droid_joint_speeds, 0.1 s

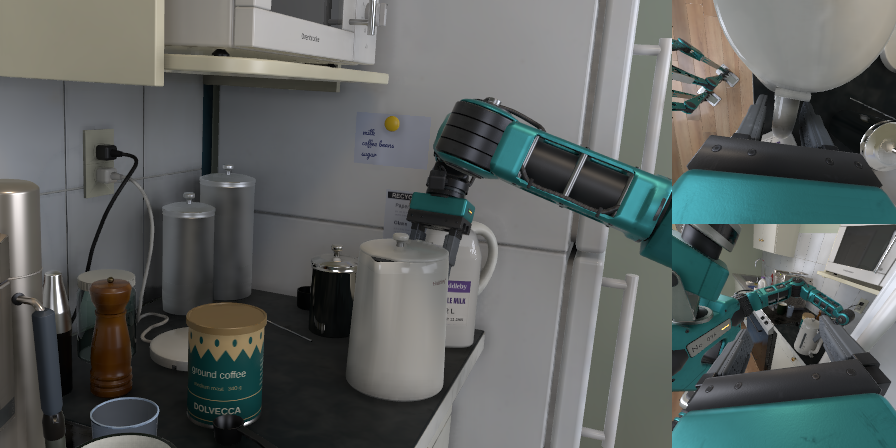R joints 62 38 -13 114 -45 75 -42, 314 -98 441, -25 97 -7, 90 26 36, 94. L joints 117 47 -122 85 -79 102 157, 464 362 157, -22 31 -93, 81 58 0, 46. Torso joints 238. Camera -477 933 443, 90 -39 -20, -39 -92 6

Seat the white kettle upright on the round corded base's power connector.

[0.00, 0.00, 0.00, 0.00, 0.00, 0.00, 0.00, 0.00, -0.10, 0.08, -0.04, 0.09, -0.10, -0.12, 0.00, 0.51, 0.000]
